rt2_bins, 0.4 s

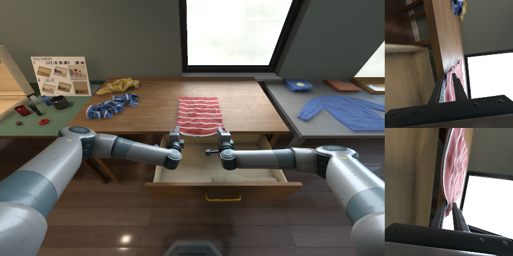R 720 -157 820, 95 0 -31, 31 0 95, 22. L 721 87 819, 95 0 -31, 31 0 95, 22. Base. Head 0 45. Camera 137 0 1433, 70 0 -71, 0 -100 0

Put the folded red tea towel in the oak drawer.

0 128 129 123 128 128 128 255 128 128 123 128 128 128 255 128 128 128 128 128
